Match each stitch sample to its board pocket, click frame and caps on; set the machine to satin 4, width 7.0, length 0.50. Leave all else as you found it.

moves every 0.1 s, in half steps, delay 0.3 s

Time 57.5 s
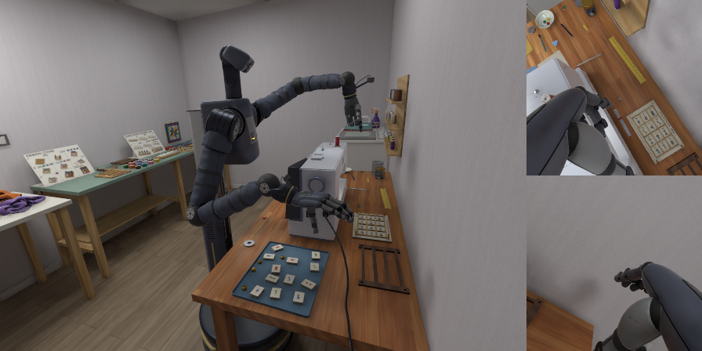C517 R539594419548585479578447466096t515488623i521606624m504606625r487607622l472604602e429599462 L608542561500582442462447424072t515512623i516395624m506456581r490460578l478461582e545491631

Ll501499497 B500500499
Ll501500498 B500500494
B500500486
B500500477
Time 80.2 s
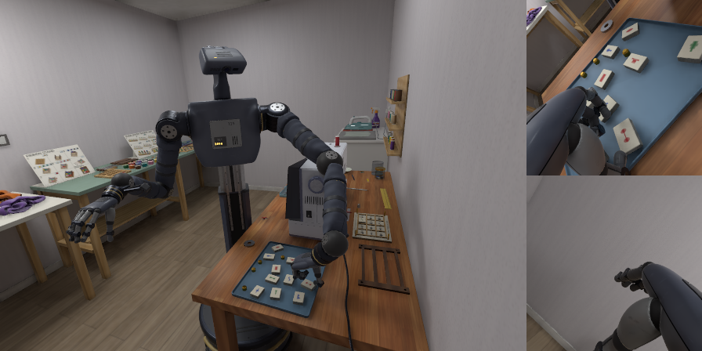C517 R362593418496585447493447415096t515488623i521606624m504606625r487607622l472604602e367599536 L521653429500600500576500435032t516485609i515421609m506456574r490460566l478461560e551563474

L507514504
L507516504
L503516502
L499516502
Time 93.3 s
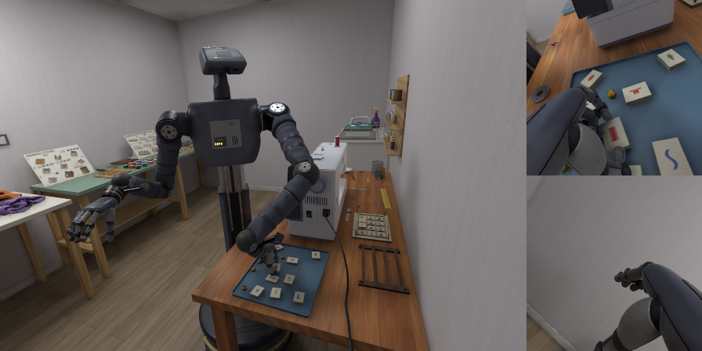C517 R362594418496585447493447415096t515488623i521606624m504606625r487607622l472604602e367599536 L496655452530595494484499401024t517480607i516426608m506456568r490460561l479461555e528569466

L604428501502506501500t501494498i501505498r499499499
L609430501503506499500t501493498i501506498m500499498r499499499l500499499
L607430500501506498500i501507498
L607430500501506498500t500492498i501508497r500499499l500499499e575424532
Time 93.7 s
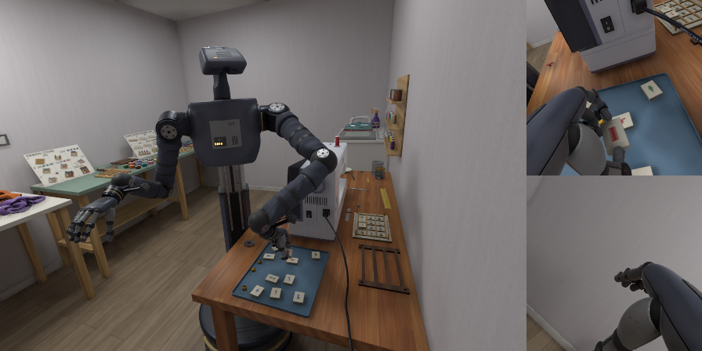C517 R362593418496585447493447415096t515488623i521606624m504606625r487607622l472604602e367599536 L514637452530595493480499402024t517480607i516426608m506456564r491460558l479460553e549556468

L609430501501506498500r500499499l500499499e568418534
L609430501501508498500r500499499
L608434503501508498500r500499499
L610438507500506500500
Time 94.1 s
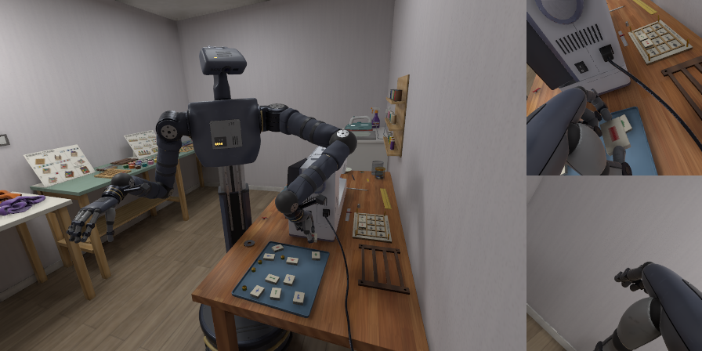C517 R362593418496585447493447415096t515488623i521606624m504606625r487607622l472604602e366599536 L537622452529595492475499403025t517480607i516426608m506455563r490459557l478459552e566540476

L613446513500506500500
L617462525501506498500i501507498m500500499r500499499
L617484540501506498500i501508498
L613506554
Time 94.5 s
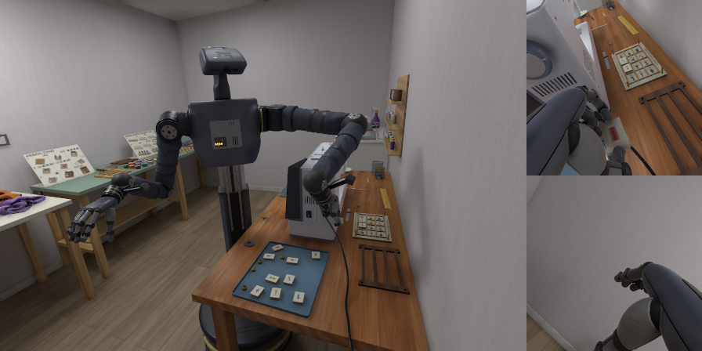C517 R362593418496585447493447415096t515488623i521606624m504606625r487607622l472604602e366599536 L561608454528595490470499405025t517480607i516426608m506455563r490458556l478458551e579530491

L606524564499504497500i501508497
L598538570499504497500
L591544577500504500500
L583548582
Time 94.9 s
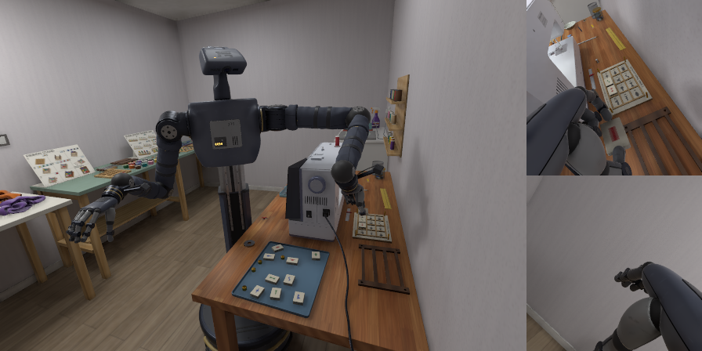C517 R362593418496585447493447415096t515488623i521606624m504606625r487607622l472604602e366599536 L585609465529595489466500406025t517480607i516426608m506455562r490457556l478458551e587528510

L576550589
L570550595499502497500
L564550601
L554550604
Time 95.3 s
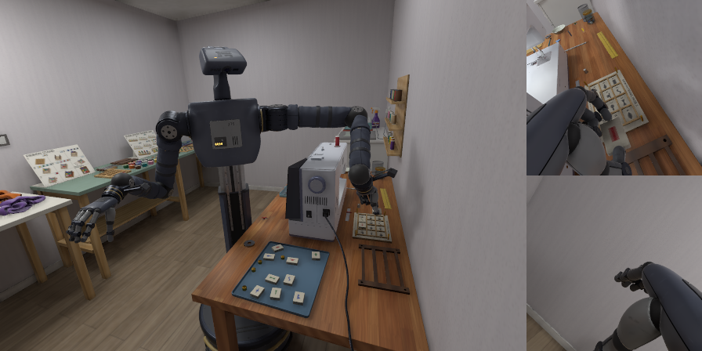C517 R362593418496585447493447415096t515488623i521606624m504606625r487607622l472604602e366599536 L603619482528595489465500406025t517480607i516426608m506455562r490457556l478458551e590529527

L549550605
L549552605
L549552605
L548550607
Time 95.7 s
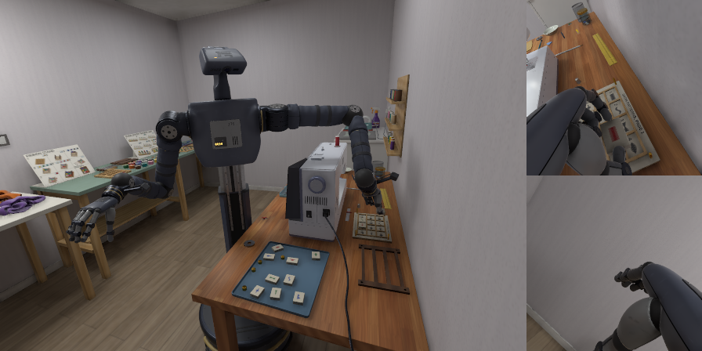C517 R362593418496585447493447415096t515488623i521606624m504606625r487607622l472604602e366599536 L615630504529595489464500407025t517480607i516426608m506455562r490457556l478458551e590528540

L545552603
L543552596
L536554578
L521554545
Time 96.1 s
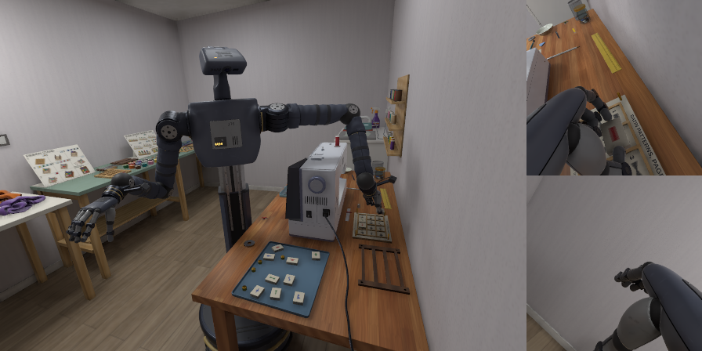C517 R362593418496585447493447415096t515488623i521606624m504606625r487607622l472604602e366599536 L625641527529595489464500407025t517480607i516426608m506455562r490457556l478458551e589527544

L508546517e497534467
L501526503
Lt500493498i501507498
L498498499t500495499i500504499
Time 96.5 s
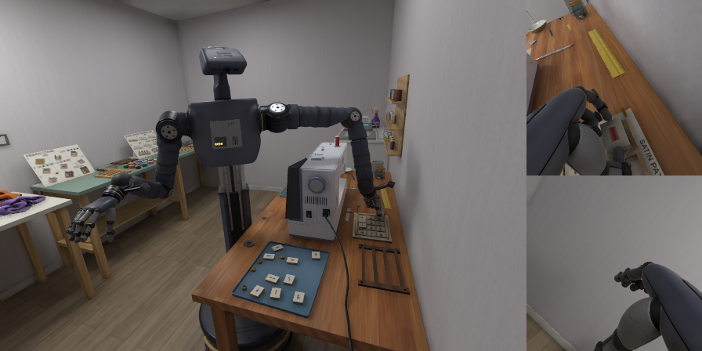C517 R362593418496585447493447415096t515488623i521606624m504606625r487607622l472604602e366599536 L631652538529595488464499407025t517480607i516427608m506455562r490457556l478458551e590532537

Lt500496499i500503499m500500501r499500501
Lm500500502l500500501
Lr500500502l500501501
L500500500508500503500
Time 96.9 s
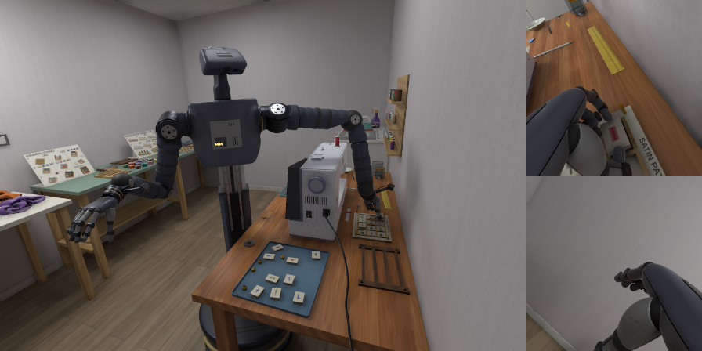C517 R362593418496585447493447415096t515488623i521606624m504606625r487607622l472604602e366599536 L630653538529595489464500407025t517480607i516426608m506455562r490457556l478458551e590533537

L499500502517498504500
L497506501515498503500
L498512499
L501510498
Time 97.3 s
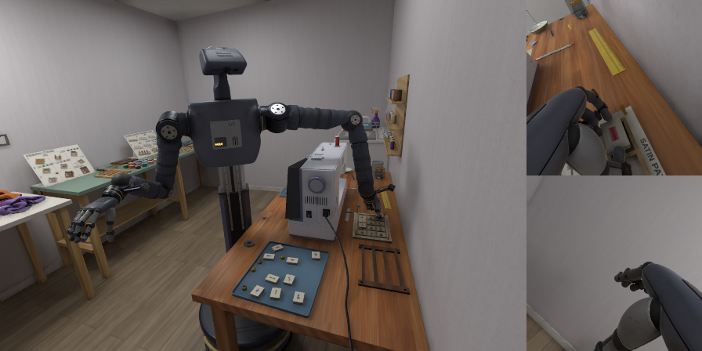C517 R362593418496585447493447415096t515488623i521606624m504606625r487607622l472604602e366599536 L630653539528596494464505407025t517480607i516426608m506455564r490457558l478459552e590534536

L503506495
L502504497492500495500
L499506502482502488500
L498504503483502489500
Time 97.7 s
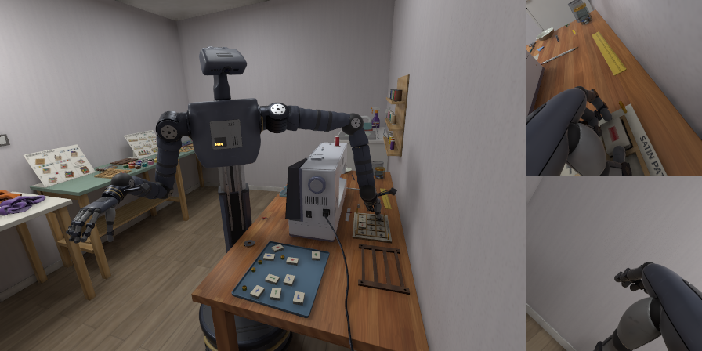C517 R362593418496585447493447415096t515488623i521606624m504606625r487607622l472604602e366599536 L630655538527596497465507407025t517480607i516426608m506455564r490457558l478459552e589537533

hold
hold
Lt500497499m500500501r500501500l501500501
Lt500499500i500501500r500501500l501500500
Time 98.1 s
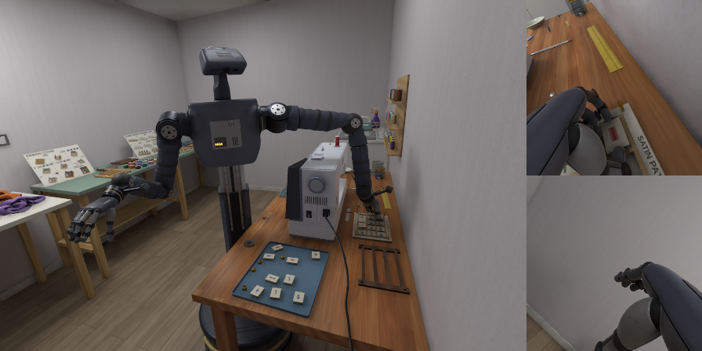C517 R362593418496585447493447415096t515488623i521606624m504606625r487607622l472604602e366599536 L631656538533594488464501407025t517480607i516426608m506455564r490457558l478459552e589537534

Lt500501500i500499500m500500499r500499500l500500499
Lt500502500i500498500m500500499r500499500l499500500
Lt499503500i499496500
Lt499505501i499495501m500501504r500500502l501501503
Lm500500506r500502505l501501504
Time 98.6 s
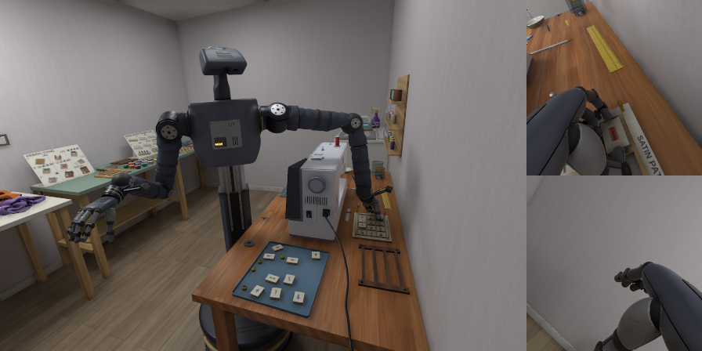C517 R362593418496585447493447415096t515488623i521606624m504606625r487607622l472604602e366599536 L631656538533594488464501407025t517481607i516426608m506455564r490457558l478459552e589536534

Lm500500506r500502505
L499498502m500500506r500500503l500500503
L499482502501500503500m500501504r500500502
L499458497501500506500m500501503r500500502l500500502
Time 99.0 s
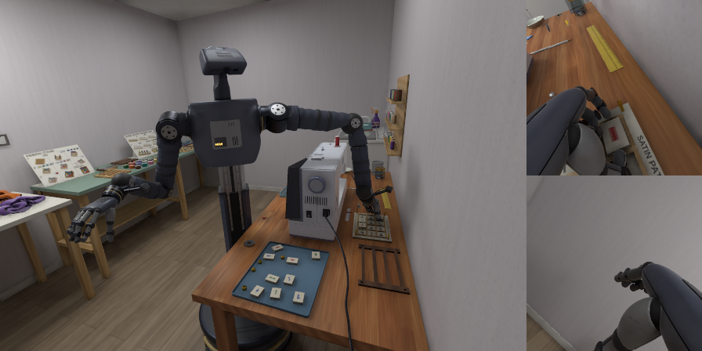C517 R362593418496585447493447415096t515488623i521606624m504606625r487607622l472604602e366599536 L631656538533594488464501407032t516485608i516421609m506456569r490458561l478460555e589536534

L491440477501500506500
L477436452501500506500
L464446420r500501501l501500501
L455458397
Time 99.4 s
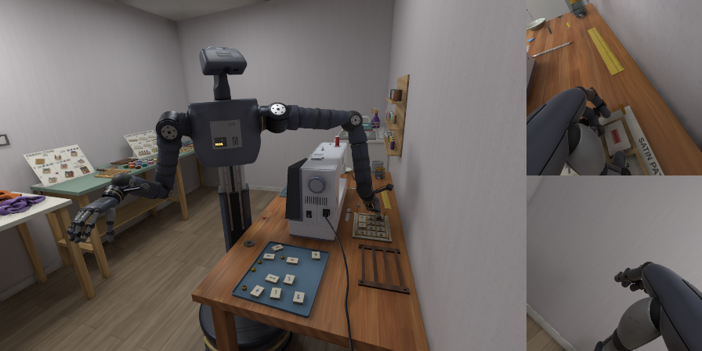C517 R362593418496585447493447415096t515488623i521606624m504606625r487607622l472604602e366599536 L630650537531594489464501407032t516486608i516420609m506457574r490459564l478460558e590530540

L448468385
L447470383l500501501
L446470384
L444470388500502500500
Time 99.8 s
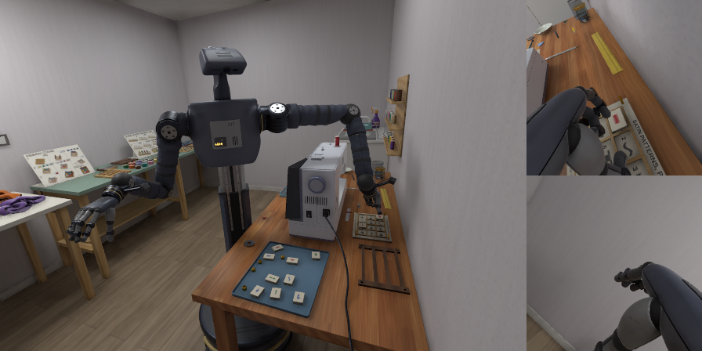C517 R362593418496585447493447415096t515488623i521606624m504606625r487607622l472604602e366599536 L622639520529595489464500407032t516486608i516420609m506457574r490459566l479460559e590528541

L440468390499506502500
L436466392499512502500
L430466398502516501500
L425466402502520501500e492510435
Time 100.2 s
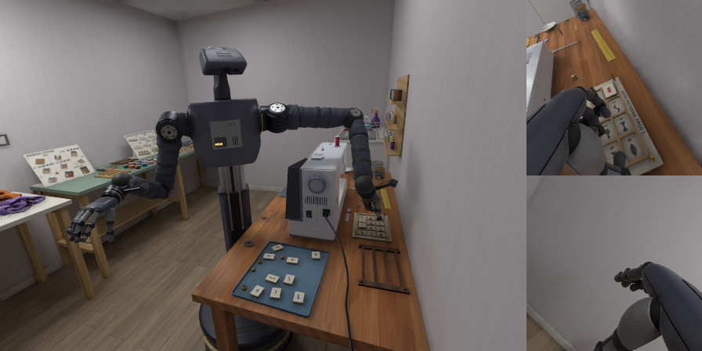C517 R362593418496585447493447415096t515488623i521606624m504606625r487607622l472604602e366599536 L611633496529595489463500407032t516486608i516420609m506457574r490460566l479461560e590533531

L419464407501526503500
L416464413501532503500
L413466418503538502500
L409466420503544502500
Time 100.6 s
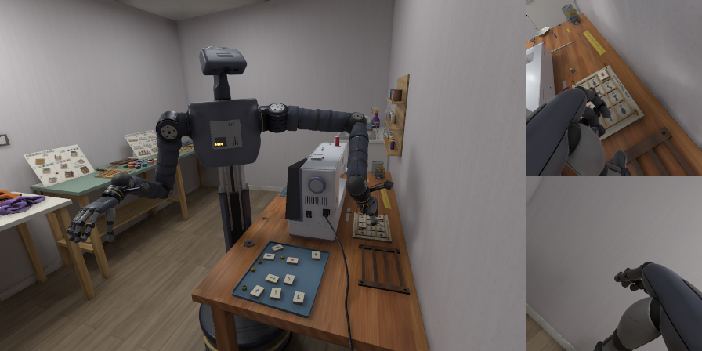C517 R362593418495585447493447415096t515488623i521606624m504606625r487607622l472604602e367599536 L596625474526596486451500413032t516486608i516420609m506457574r490460566l479461560e588535518

L407472423502552504500
L409480427504560505500
L415490436505564503500
L424500444505566503500
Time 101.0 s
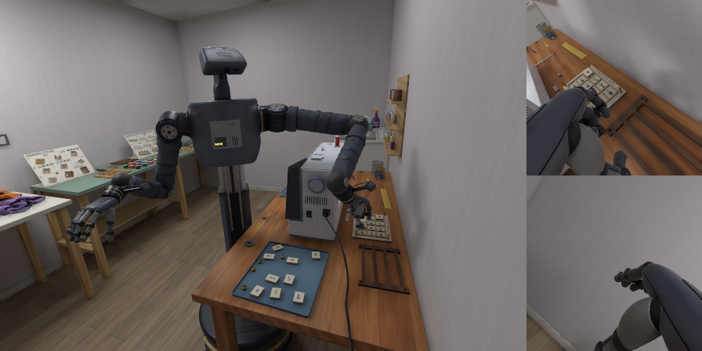C517 R362593418496585447493447415096t515488623i521606624m504606625r487607622l472604602e367599536 L576618456519596481428500431032t516486608i516420609m506457574r490460566l479461560e585537505

L435508453505566503500
L442514460506566502500e487498475
L446520465506568502500e490498482
L451522469507568500500e491498485
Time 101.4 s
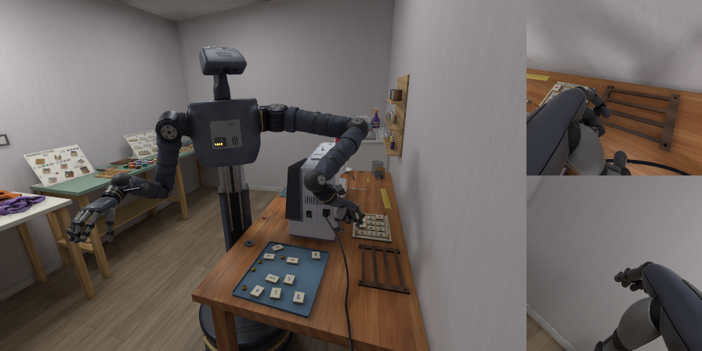C517 R362593418496585447493447415096t515488623i521606624m504606625r487607622l472604602e367599536 L558616442506598479404500472032t516486608i516420609m506457574r490460566l479461560e581538496

L454524472506566499500
L454524472506566499500
L451526473506566499500
L452526471504566498500
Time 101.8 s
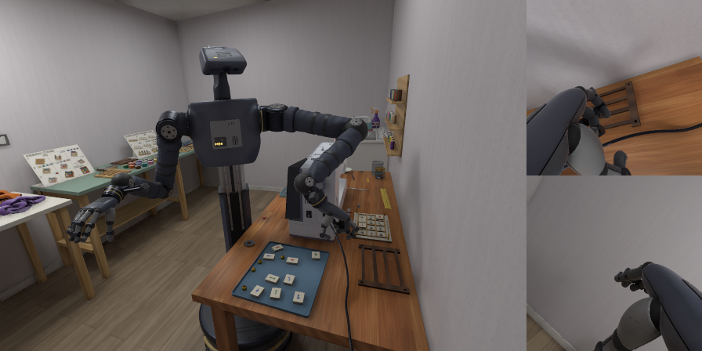C517 R362593418496585447493447415096t515488623i521606624m504606625r487607622l472604602e367599536 L547621435497599484402500521032t516486608i516420609m506457574r490460566l479461560e579538493

L452526471505566496500
L452524471505566496500
L452524471503566495500e489496481
L452524471502566497500e486492477
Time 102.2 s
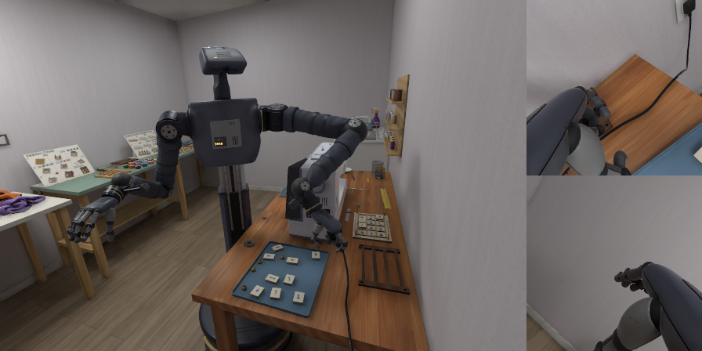C517 R362593418496585447493447415096t515488623i521606624m504606625r487607622l472604602e367599536 L538626430493599490420500560032t516486608i516420609m506457574r490460566l479461560e578538491

L452524471502566497500e485494476
L452526471502566494500e482504476
L452526471500566493500e484520485
L451528473499566494500e485530490
